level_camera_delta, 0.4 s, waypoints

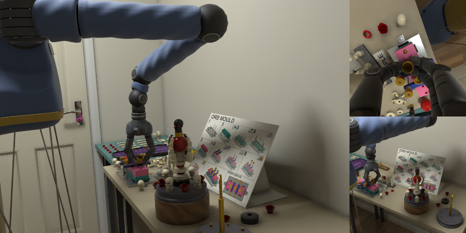R -166 411 1518, -3 100 2, -99 -4 12, 12, tips 0 -18 177, 15 17 178, -15 16 177. Base. Camera 505, -1 15 99, 100 5 0

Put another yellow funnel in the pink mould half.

R499499499499507500502t500500500i500500500m500505503 B500500500
